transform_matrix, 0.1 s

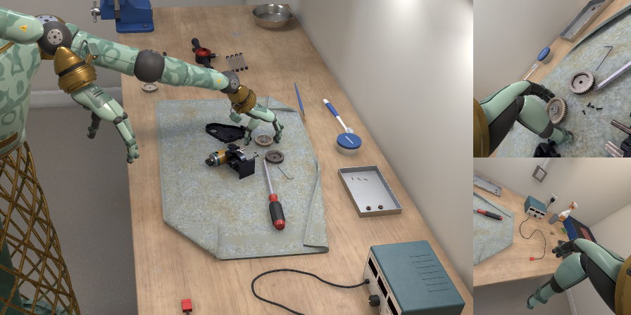R 435 12 291, 0 0 -100, 100 0 0, 81, tips 13 -10 103, 18 89 104, 3 90 105. L 450 522 18, 0 0 -100, -64 -77 0, 68, tips 13 1 104, 20 -80 106, 5 -80 105. Camera 1055 -571 912, -42 67 -61, 83 56 5
right matrix: -0.001 1.000 -0.002 0.435 1.000 0.001 -0.002 0.012 -0.002 -0.002 -1.000 0.291; gripper: 0.081; thumb: 0.013 -0.010 0.103; index: 0.018 0.089 0.104; middle: 0.003 0.090 0.105
left matrix: 0.765 -0.644 -0.001 0.450 -0.644 -0.765 0.001 0.522 -0.002 0.000 -1.000 0.018; gripper: 0.068; thumb: 0.013 0.001 0.104; index: 0.020 -0.080 0.106; middle: 0.005 -0.080 0.105

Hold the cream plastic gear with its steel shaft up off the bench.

right matrix: 0.000 1.000 -0.002 0.435 1.000 0.000 -0.002 0.012 -0.002 -0.002 -1.000 0.291
